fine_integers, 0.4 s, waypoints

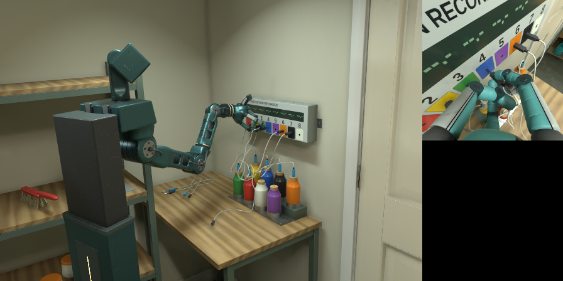R 723 -135 393, 43 -73 -53, -84 -11 -54, 19, tips 0 29 106, 11 6 151, -11 6 152. Base. Camera -727 -948 755, 77 59 -25, 60 -80 -5
72287,-13467,39294,17002,-19726,14281,1939,0,2912,10611,1052,607,15112,-1103,637,15152,0,0,0

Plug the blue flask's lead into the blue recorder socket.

72647,-13587,39191,17014,-19719,14329,3338,0,2906,10571,1856,1072,15216,-1856,1072,15250,12,0,-4
